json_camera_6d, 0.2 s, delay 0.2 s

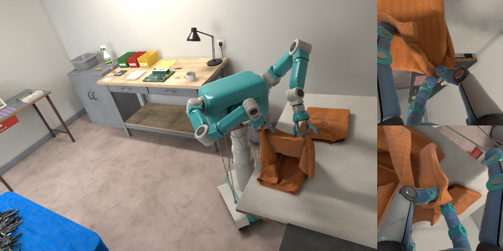R 406 14 1514, 45 50 74, 50 -83 25, 0, tips 0 -10 121, 75 0 122, 0 2 124, -75 0 122. L 598 48 1390, 24 97 -2, 91 -22 35, 0, tips 0 1 122, 76 0 122, 0 -12 123, -83 0 119. Base. Camera 2000, -23 -81 -54
{"right": {"position": [0.406, 0.014, 1.514], "rotation": [-0.742, -0.259, 0.618, 0.500, -0.828, 0.253], "gripper": 0.000, "thumb": [0.000, -0.010, 0.121], "index": [0.075, 0.000, 0.122], "middle": [0.000, 0.002, 0.124], "ring": [-0.075, 0.000, 0.122]}, "left": {"position": [0.598, 0.048, 1.390], "rotation": [-0.333, 0.103, 0.937, 0.911, -0.222, 0.348], "gripper": 0.000, "thumb": [0.000, 0.001, 0.122], "index": [0.076, 0.000, 0.122], "middle": [0.000, -0.012, 0.123], "ring": [-0.083, 0.000, 0.119]}, "base": [0.000, 0.000, 0.000]}

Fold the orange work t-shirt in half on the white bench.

{"right": {"position": [0.415, 0.010, 1.516], "rotation": [-0.765, -0.243, 0.596, 0.477, -0.836, 0.272], "gripper": 0.000, "thumb": [0.000, 0.015, 0.101], "index": [0.076, 0.000, 0.122], "middle": [0.000, -0.037, 0.082], "ring": [-0.075, 0.000, 0.122]}, "left": {"position": [0.611, 0.039, 1.396], "rotation": [-0.349, 0.115, 0.930, 0.898, -0.242, 0.367], "gripper": 0.000, "thumb": [0.000, -0.026, 0.098], "index": [0.077, 0.000, 0.122], "middle": [0.000, 0.026, 0.088], "ring": [-0.085, 0.000, 0.117]}, "base": [0.001, 0.001, -0.028]}
